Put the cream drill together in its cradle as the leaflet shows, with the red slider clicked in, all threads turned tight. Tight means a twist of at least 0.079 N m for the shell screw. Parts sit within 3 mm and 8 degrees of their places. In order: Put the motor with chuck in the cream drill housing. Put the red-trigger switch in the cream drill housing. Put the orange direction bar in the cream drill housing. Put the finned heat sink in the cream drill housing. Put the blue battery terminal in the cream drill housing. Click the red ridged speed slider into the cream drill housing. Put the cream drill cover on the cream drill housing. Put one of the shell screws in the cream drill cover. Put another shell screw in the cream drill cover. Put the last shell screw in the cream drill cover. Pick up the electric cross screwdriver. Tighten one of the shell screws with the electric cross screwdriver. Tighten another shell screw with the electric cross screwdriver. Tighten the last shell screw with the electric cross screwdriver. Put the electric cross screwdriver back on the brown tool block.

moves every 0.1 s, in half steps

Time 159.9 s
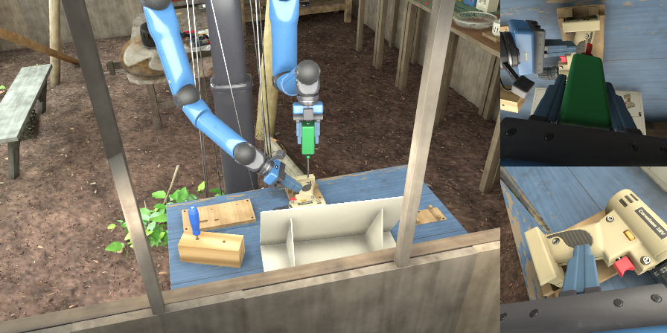C534 R529746568578561489485501401000e431680627 L536704575499598479600500494046e522682657

hold
hold
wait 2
L504498499
hold
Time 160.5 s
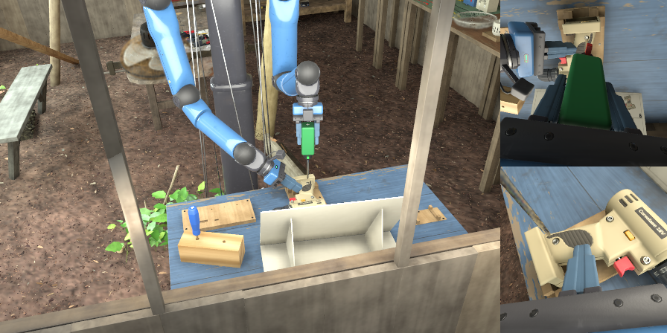C534 R529746568578561489485501401000e431680627 L536704575499598479600500494046e522682658

L504500499
hold
hold
hold
L501504499
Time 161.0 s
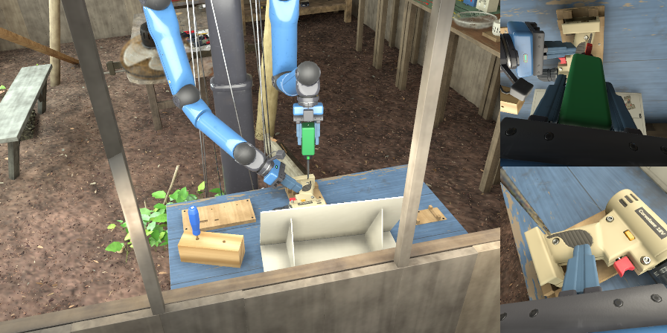C534 R529746568578561489485501401000e431680627 L536704575499598479600500494046e522682657

L501512499
L501514499
L501512499
L501510499
